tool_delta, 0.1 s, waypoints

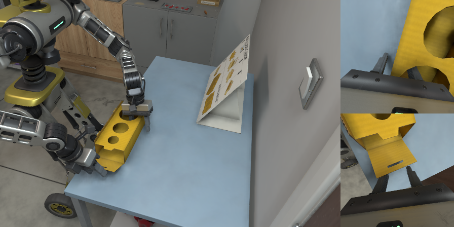R -204 696 501, 38 91 14, 88 -31 -37, 50. L -78 717 734, 15 97 -21, -96 19 21, 50. Base. Camera 1537, 4 65 76, 100 -6 0

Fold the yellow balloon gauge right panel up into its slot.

R554504493510538490501 L497502512501500499501 B500500500
